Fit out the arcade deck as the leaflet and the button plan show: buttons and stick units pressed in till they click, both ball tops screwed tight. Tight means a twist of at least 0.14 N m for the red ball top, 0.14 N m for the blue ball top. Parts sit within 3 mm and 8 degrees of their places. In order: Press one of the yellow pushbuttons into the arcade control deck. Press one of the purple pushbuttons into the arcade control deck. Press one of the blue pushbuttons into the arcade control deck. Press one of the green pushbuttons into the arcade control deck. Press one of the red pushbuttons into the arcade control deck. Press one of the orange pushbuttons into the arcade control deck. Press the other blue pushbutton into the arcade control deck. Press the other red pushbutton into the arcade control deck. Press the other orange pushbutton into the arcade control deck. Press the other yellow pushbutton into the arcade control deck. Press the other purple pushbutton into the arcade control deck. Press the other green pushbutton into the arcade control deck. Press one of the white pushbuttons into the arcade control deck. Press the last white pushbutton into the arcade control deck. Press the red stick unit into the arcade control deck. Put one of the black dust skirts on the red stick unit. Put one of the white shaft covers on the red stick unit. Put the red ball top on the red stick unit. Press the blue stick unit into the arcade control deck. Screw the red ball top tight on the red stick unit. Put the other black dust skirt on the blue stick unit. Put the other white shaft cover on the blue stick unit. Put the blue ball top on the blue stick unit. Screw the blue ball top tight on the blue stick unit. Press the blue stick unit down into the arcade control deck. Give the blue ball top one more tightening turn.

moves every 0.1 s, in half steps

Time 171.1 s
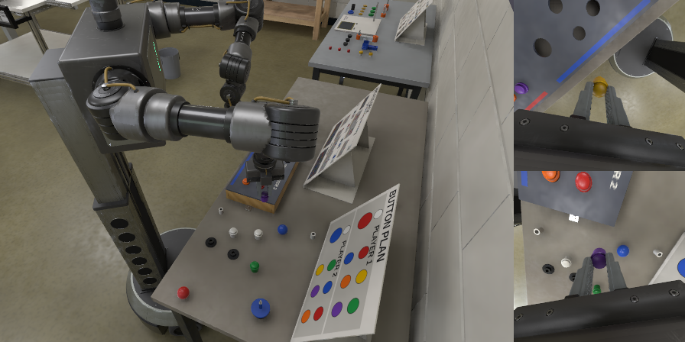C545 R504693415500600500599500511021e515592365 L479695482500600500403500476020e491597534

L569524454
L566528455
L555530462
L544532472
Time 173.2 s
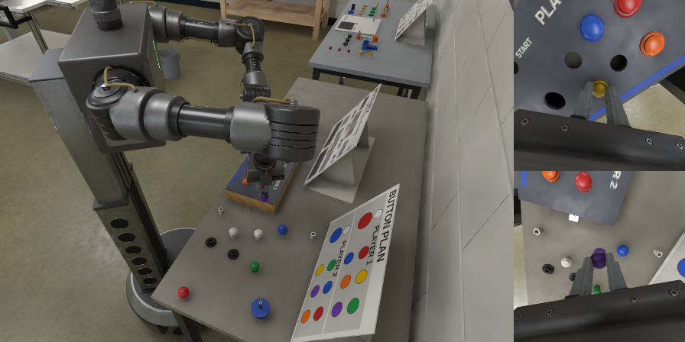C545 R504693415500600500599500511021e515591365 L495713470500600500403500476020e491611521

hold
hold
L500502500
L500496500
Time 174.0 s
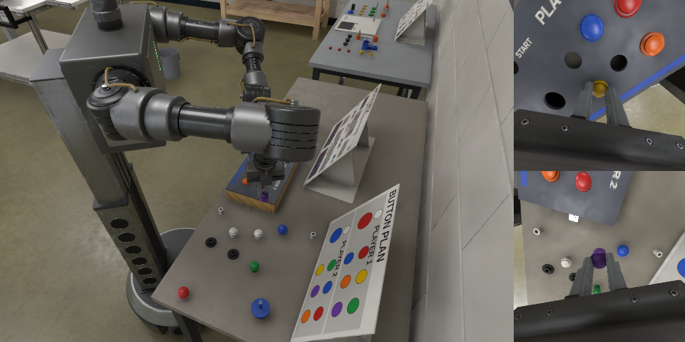C545 R504693415500600500599500511021e514592365 L495713470500600500403500476020e491611521

L500496500500500500512
hold
hold
R499500503
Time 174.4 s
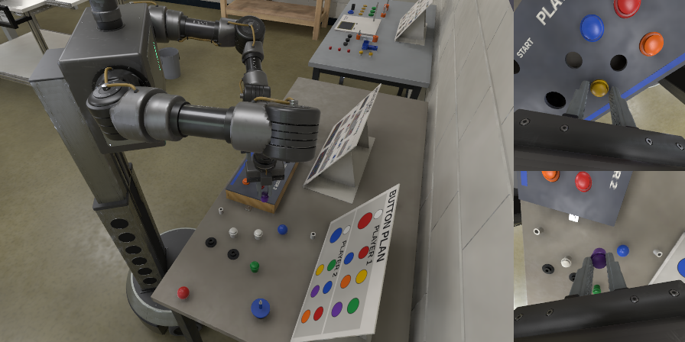C545 R504693415500600500599500511021e514591365 L495712470500600500403500476032e491611521

R496502519500498500500
R490504542500496500500 L498496501
R483508571500494500500 L496482506
R477512596500494500500 L495466518
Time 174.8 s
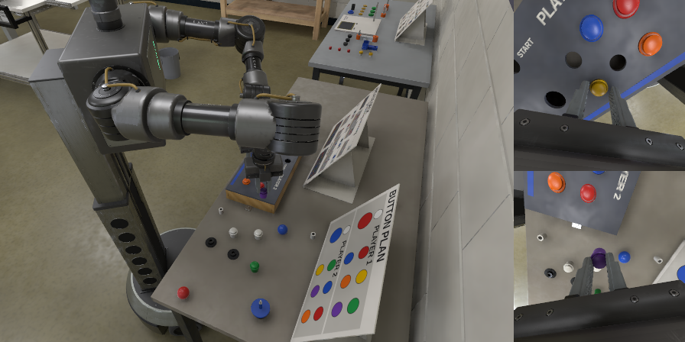C545 R502694421500600500599500512021e517593372 L495711470500600500403500476032e491610522

R474514613500494500500 L489460549
R471518618500494500500e510516631 L481462581
R472520613500494500500 L473472606
R475524605 L469478617e482470611
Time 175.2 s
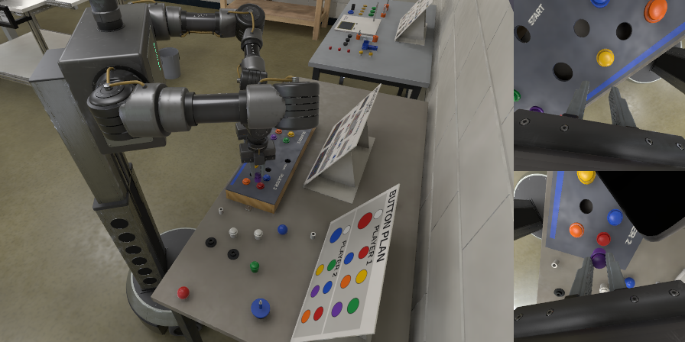C545 R497697443500600499599500516021e519596396 L492704483500600500403500476032e491604535

R479528590502496499500 L467488622e472476620
R483530569502494499500 L467492618e466480616
R489528544 L469496612e460488612
R492526526500496500500 L472498604e456494603
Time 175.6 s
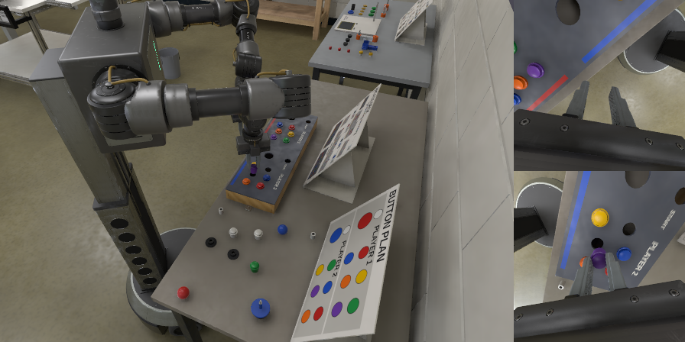C545 R494703457500600500598500520021e517602411 L485702506500600500403500476032e485600557

R499516512 L479498581e463492580
L484500557
L491500528
hold
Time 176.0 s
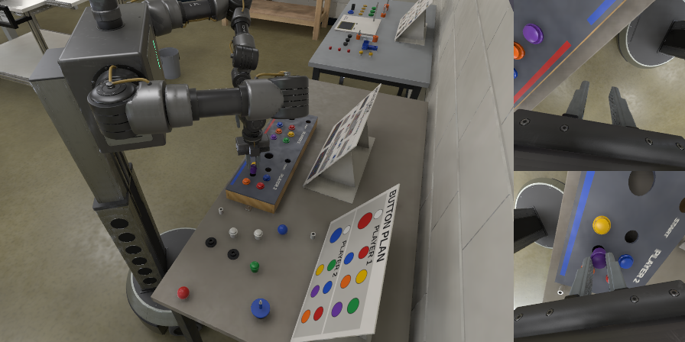C545 R494705459500600499598500520021e517603413 L482702518500600500403500476032e479599569

L500498500
hold
hold
R496500502
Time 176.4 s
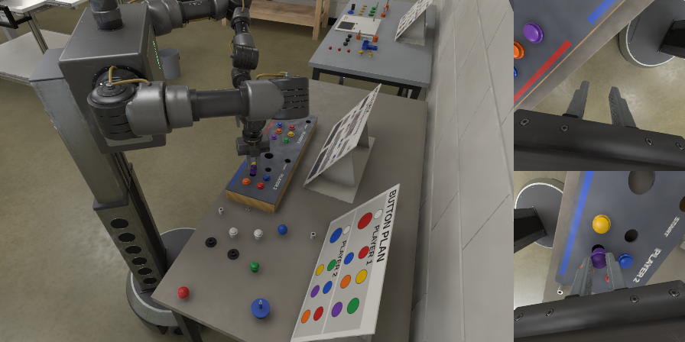C545 R494705459500600500598500520021e517603413 L482702518500600500403500476032e479599569

R496502502
hold
hold
hold
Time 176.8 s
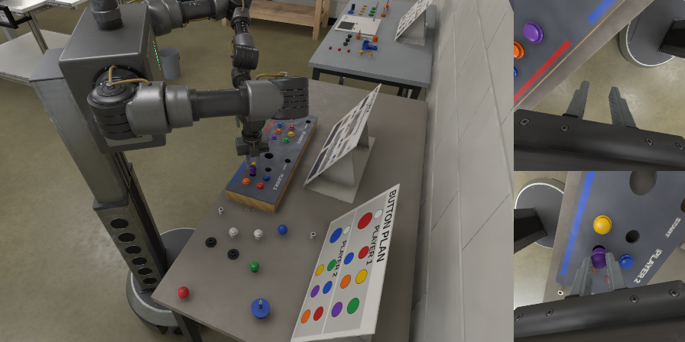C545 R493705459500600500598500520021e517604413 L482702518500600500403500476032e479599569

R498510501
R498520501
R497528499
R499528498
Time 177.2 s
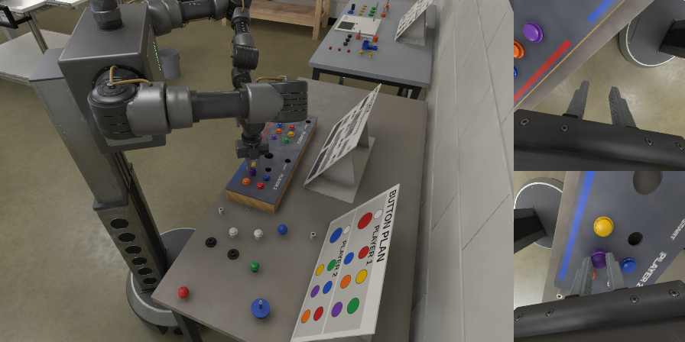C545 R493709459500600499598500520021e517606414 L482702518500600500403500476032e479599569

R500528500
R500524500
R500520500
R500512500
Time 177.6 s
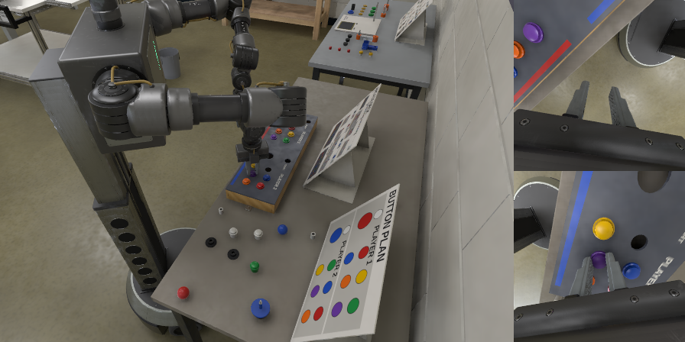C545 R493713459500600500598500520021e516610414 L482702518500600500403500476032e479599569

hold
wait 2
R500502500
R500496500
hold
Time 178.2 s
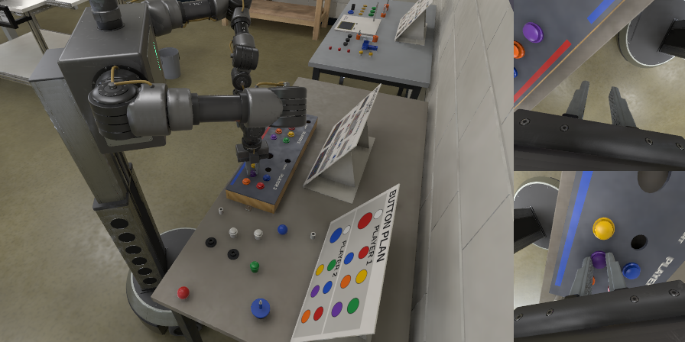C545 R493713459500600500598500520021e516610414 L482702518500600500403500476032e479599569

L500500500
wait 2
R500496500500500500515
R500496500500500500511
hold
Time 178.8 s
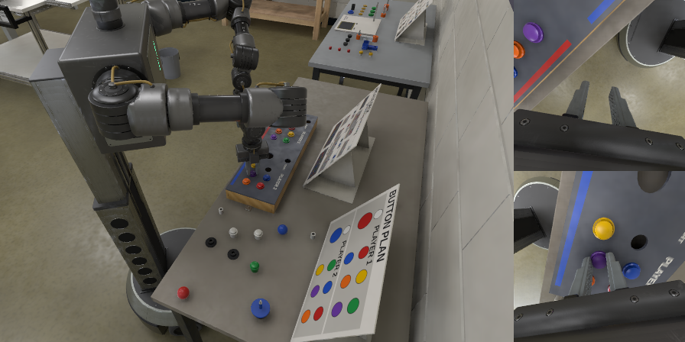C545 R493713459500600500598500520029e516610414 L482702518500600500403500476032e479599569

hold
R498490496500500500505
R500474491
R502462471
